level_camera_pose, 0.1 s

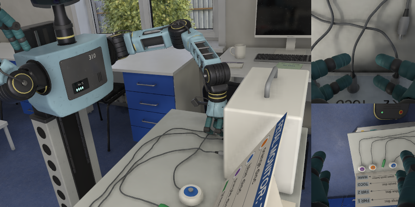R -341 107 548, 0 100 0, 56 0 83, 112, tips 19 -66 131, 19 66 131, -19 66 131, -19 -66 131. L 166 523 838, 1 100 -1, 48 0 88, 31, tips 19 23 109, 19 -24 109, -19 -24 109, -19 23 109. Base. Camera 1379, -4 42 91, 99 10 0
R415527387500600500556500583112t500500500i500500500m500500500r500500500 L541631459501600499548500588031t500500500i500500500m500500500r500500500 B500500500

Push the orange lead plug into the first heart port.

L540632476500600500547500588031
